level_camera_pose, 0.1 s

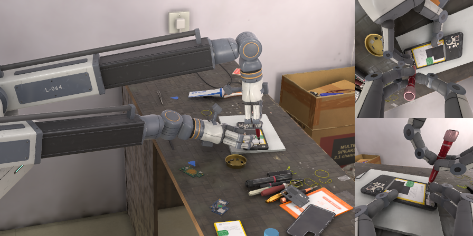R 210 847 1526, 94 26 21, 26 -15 -96, 60, tips 0 -39 138, 12 38 139, -12 38 139. L 233 793 1497, 16 99 1, 30 -6 95, 0, tips 0 10 129, 12 -6 130, -12 -7 130. Camera 875, 0 46 89, 100 -1 0
R553712631594526521526485404060t500500500i500500500m500500500 L558698624516599501530494595000t500500500i500500500m500500500

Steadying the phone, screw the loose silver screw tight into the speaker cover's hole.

R553712631594527521526485405061t500498500 L558699624516599501570488571000t500498499i500501500m500503499
